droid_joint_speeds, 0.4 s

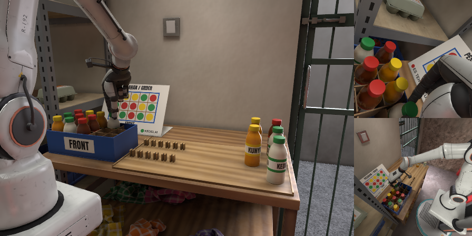R joints -10 11 113 33 43 -87, 582 201 140, 0 -1 -100, 59 81 -1, 13, tips 22 41 176, 22 88 178, 9 64 89, -14 60 80, -31 59 73. Torso joints 466. Camera -200 -496 379, 86 45 -25, 46 -89 0

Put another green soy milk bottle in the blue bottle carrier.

[0.00, -0.01, -0.01, -0.02, 0.02, 0.02, 0.89, -0.004, -0.060, 0.016, -0.008, 0.059, 0.020, 0.000, 0.000, 0.000, 0.000, 0.000, 0.000, 0.000, 0.000, 0.000, 0.000]
